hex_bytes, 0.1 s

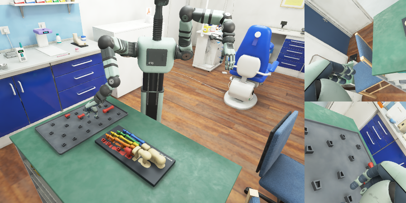R -330 701 902, 0 100 -8, -99 2 14, 16, tips 13 19 105, 13 59 105, 6 36 63, -8 34 55. L 419 367 985, 0 100 0, -4 0 100, 81, tips 13 10 103, 18 -89 104, 3 -89 105, -11 -90 102. Base. Camera 796, 3 54 84, 100 -5 0

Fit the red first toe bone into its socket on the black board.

7A08BE7F67EA7E88E6CC7800800800800800800800800800800800800800800800800800800000800800800800800800800800800800800800800800800
